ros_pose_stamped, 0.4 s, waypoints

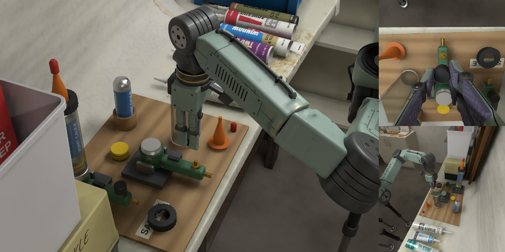R 619 24 142, 1 0 -100, 51 86 1, 24. Base. Camera 700 813 877, -7 -74 -67, -100 9 0
pose: {position: {x: 0.6189, y: 0.0241, z: 0.1415}, orientation: {x: 0.264, y: 0.965, z: 0.001, w: 0.006}}
gripper: {position: 0.0235}
base: {forward: 0.0000, left: 0.0000, turn_left: 0.000}

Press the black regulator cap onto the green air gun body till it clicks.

pose: {position: {x: 0.6091, y: 0.0310, z: 0.1257}, orientation: {x: 0.259, y: 0.966, z: 0.000, w: 0.001}}
gripper: {position: 0.0002}
base: {forward: 0.0001, left: -0.0001, turn_left: 0.000}
